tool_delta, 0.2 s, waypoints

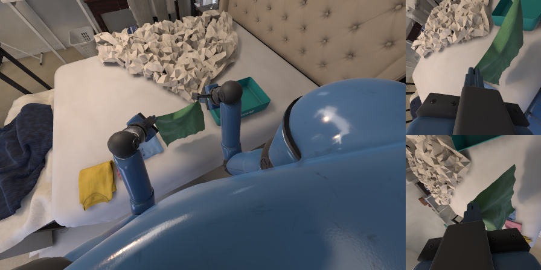R 0 483 451, -41 73 55, 22 66 -72, 2. L -216 485 339, 4 60 80, 64 60 -48, 2. Base. Camera 809, 0 88 48, 100 0 0

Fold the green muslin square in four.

R500500500500500500498 L500500500500500500503 B500500500
